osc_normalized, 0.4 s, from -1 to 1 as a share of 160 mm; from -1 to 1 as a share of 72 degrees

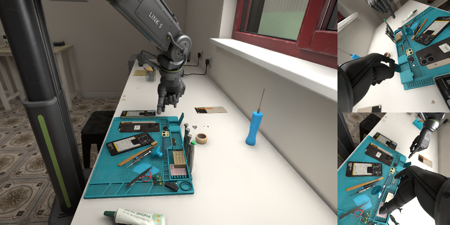R 313 -352 921, -25 -30 -92, 36 85 -37, 59, tips 12 -10 103, 13 85 105, 5 37 63, -8 34 56, -18 33 50. L 421 -119 842, -6 0 -100, -13 99 1, 0, tips 28 -65 79, 24 -89 104, 5 -33 54, -8 -32 49, -18 -31 46. Base. Camera 189 -866 1180, 25 86 -45, 96 -26 2

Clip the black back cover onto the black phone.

[0.001, 0.001, -0.100, 0.000, 0.000, 0.000, -0.47, 0.000, 0.000, 0.000, 0.000, 0.000, 0.000, 0.000, 0.000, 0.000, 0.000, 0.000, 0.000, 0.000, 0.000, 0.000, 0.002, 0.001, 0.006, 0.000, 0.000, 0.000, 1.00, 0.000, 0.000, 0.000, 0.000, 0.000, 0.000, 0.000, 0.000, 0.000, 0.000, 0.000, 0.000, 0.000, 0.000, 0.000, 0.000, 0.000, 0.000]
